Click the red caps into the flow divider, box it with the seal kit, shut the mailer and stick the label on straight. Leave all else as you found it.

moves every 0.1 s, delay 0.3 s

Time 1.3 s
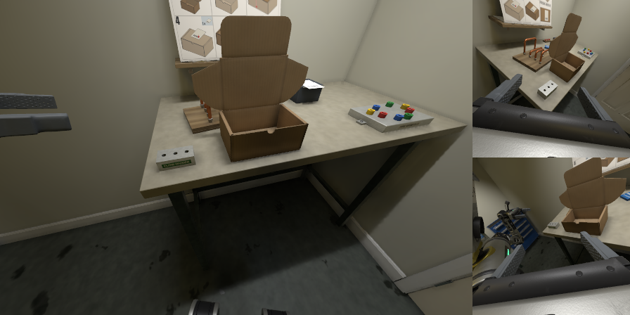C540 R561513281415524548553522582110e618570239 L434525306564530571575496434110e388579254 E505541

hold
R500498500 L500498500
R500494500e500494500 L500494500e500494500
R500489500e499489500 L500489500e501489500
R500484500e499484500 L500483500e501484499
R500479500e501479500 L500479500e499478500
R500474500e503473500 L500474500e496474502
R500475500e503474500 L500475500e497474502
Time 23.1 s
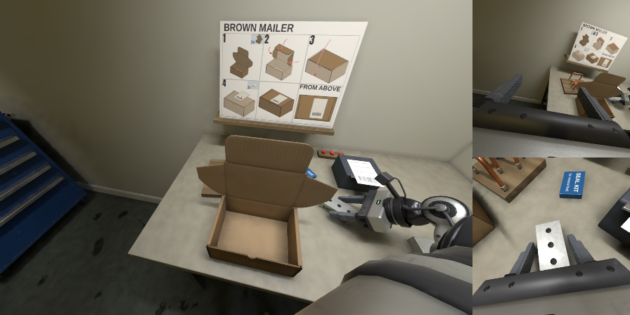C542 R578614317451571551572500570064e585590222 L406525268524530592597496476110e389578200 E478542

R506481493
R503477503501501499491e508498506
R497471519501502496500e515500521
R496469534501502495491
R499472542500502495500
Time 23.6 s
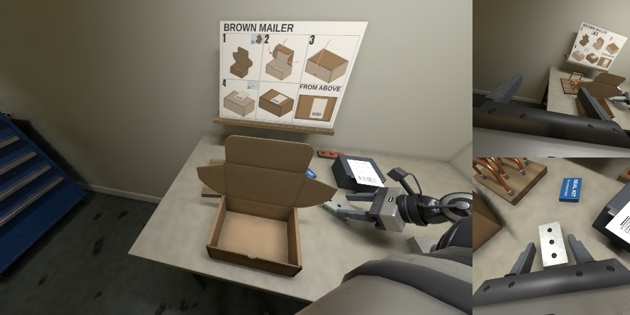C542 R581605316451571551572499569054e588588222 L406525268524530592597496476110e389578200 E478542

R505477546499502497491
R509480548499501497500
R514483548499501497490
R518486547499501497500
R522489546499501498500
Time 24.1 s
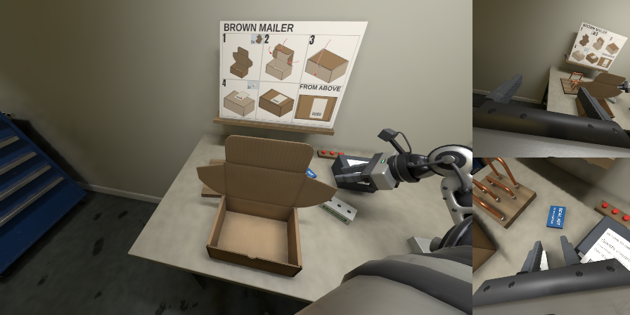C542 R582591338459575552574494567036e603584246 L406525268524530592597496476110e389578200 E478542

R526492545498500498500
R529497543497500498500
R531501542497500497500
R533508538497500497500
R535516533496500497500e500473533
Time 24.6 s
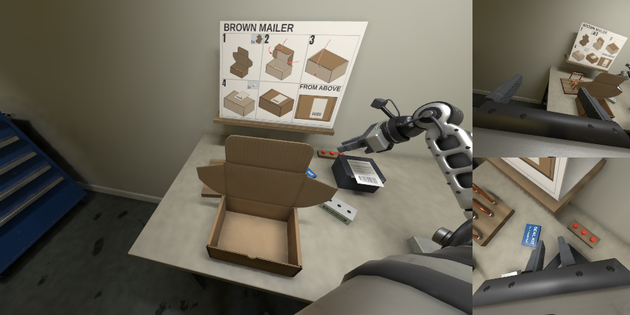C542 R594586362462579549574494567026e612569269 L406525268524530592597496476110e389578200 E478542

R534524526494500497500e494479532
R529532517493499496500
R523537510493498496500
R513533504493498496500
R504524501493498497500
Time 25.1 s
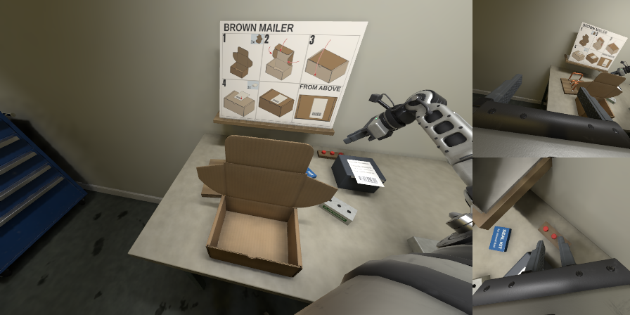C542 R611595378467585540573497568026e611556287 L406525268524530592597496476110e389578200 E478542

R499513500
hold
hold
R500500500
R499503501
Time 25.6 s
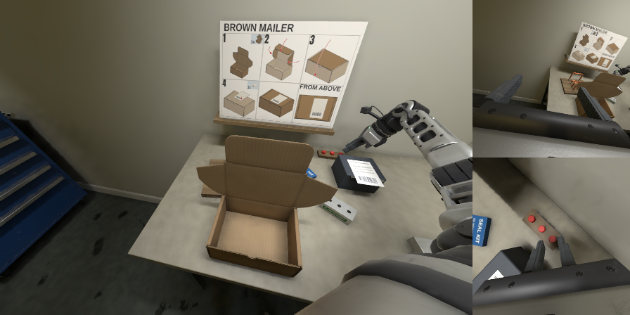C542 R615605379469590531572500570026e606557294 L406525268524530592597496476110e389578200 E478542

R498511503
R496519505
R496518505
R497512503
R499505501
hold
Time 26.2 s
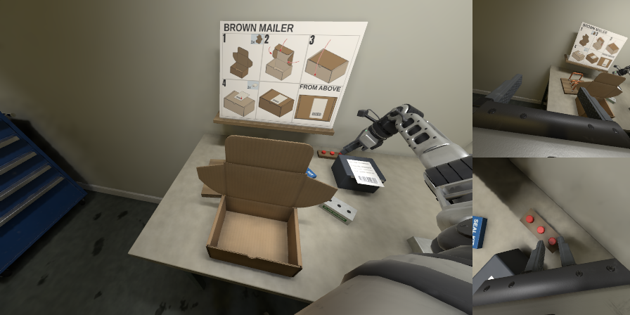C542 R614611380469590531571500570026e603559296 L406525268524530592597496476110e389578200 E478542

hold
R500500500500500500473
hold
hold
hold
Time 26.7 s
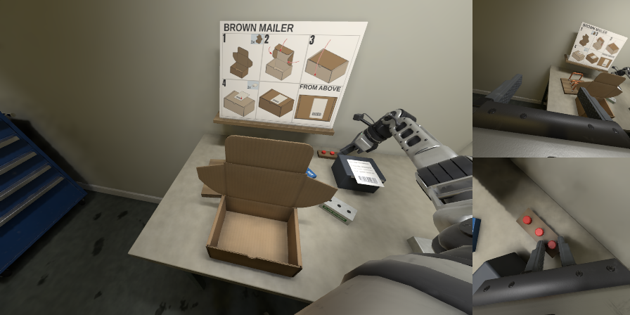C542 R613613381469590532572500570026e603559297 L406525268524530592597496476110e389578200 E478542

hold
R500492500
R500481500
R498470493500501501500
R492463483501501503500e521496474
R487464476501501503500e523496467
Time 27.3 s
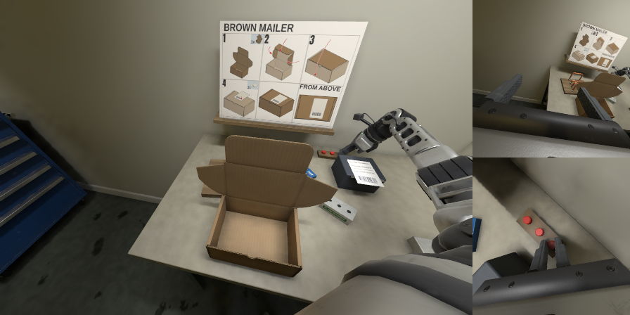C542 R613611381469590532572500570015e604558296 L406525268524530592597496476110e389578200 E478542

R485472474500500502500e519497469
R484478475500500502500
R481481470500500502500
R477484462
R476491456
